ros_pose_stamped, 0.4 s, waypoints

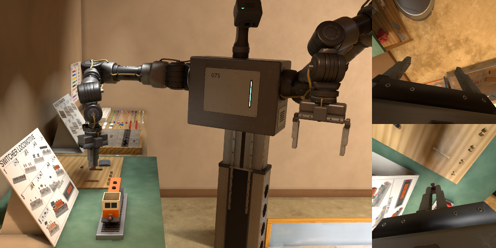R 333 -488 117, 1 0 -100, -96 27 -1, 11. L 440 366 349, 0 0 -100, 0 100 0, 110. Base. Camera 1477 489 605, -88 -44 -21, -45 89 4
right_pose: {position: {x: 0.3327, y: -0.4878, z: 0.1169}, orientation: {x: -0.605, y: 0.796, z: -0.003, w: 0.001}}
right_gripper: {position: 0.0109}
left_pose: {position: {x: 0.4396, y: 0.3663, z: 0.3491}, orientation: {x: 0.000, y: -1.000, z: 0.000, w: 0.000}}
left_gripper: {position: 0.1100}
base: {forward: 0.0000, left: 0.0000, turn_left: 0.000}

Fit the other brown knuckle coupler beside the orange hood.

right_pose: {position: {x: 0.3483, y: -0.3987, z: 0.1303}, orientation: {x: -0.400, y: 0.916, z: 0.004, w: 0.001}}
right_gripper: {position: 0.0000}
left_pose: {position: {x: 0.4395, y: 0.3663, z: 0.3491}, orientation: {x: 0.000, y: -1.000, z: 0.000, w: 0.000}}
base: {forward: 0.0000, left: -0.0001, turn_left: 0.000}
